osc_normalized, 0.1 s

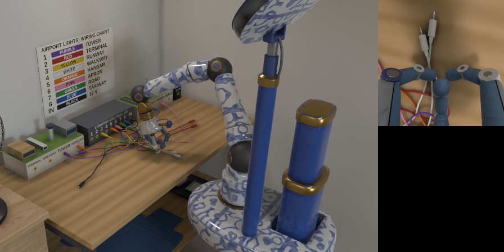R 456 -29 18, -30 -10 -95, 33 92 -20, 21, tips 0 -18 133, 15 9 133, 18 -10 95. Base. Camera -513 1217 960, 49 -74 -46, -82 -57 4

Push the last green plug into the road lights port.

[-0.004, -0.003, -0.023, 0.000, 0.000, 0.000, 0.71, 0.000, 0.000, 0.000, 0.000, 0.000, 0.000, 0.000, 0.000, 0.000, 0.000, 0.000, 0.000]
